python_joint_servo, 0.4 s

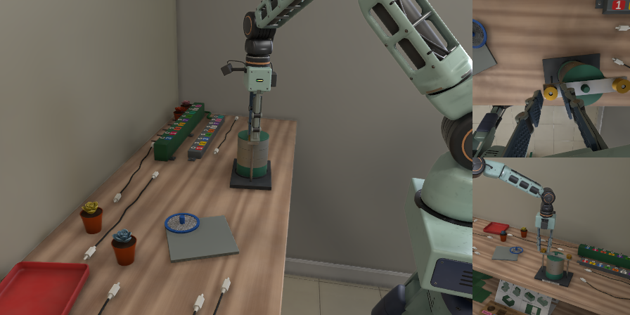R joints 1 38 -42 90 28 64 108, 492 -267 1023, 0 1 -100, 37 -93 -1, 37. Torso joints 394. Base. Camera 267 733 1391, 24 -88 -40, -96 -28 3
arm.servo_j([0.025, 0.671, -0.738, 1.564, 0.497, 1.109, 1.877])
arm.gripper.move(0.037)
torso.move(0.394)
base.move(0.000, 0.000, 0.000)

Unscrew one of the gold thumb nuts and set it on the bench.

arm.servo_j([-0.097, 0.752, -0.946, 1.572, 0.655, 1.161, 2.658])
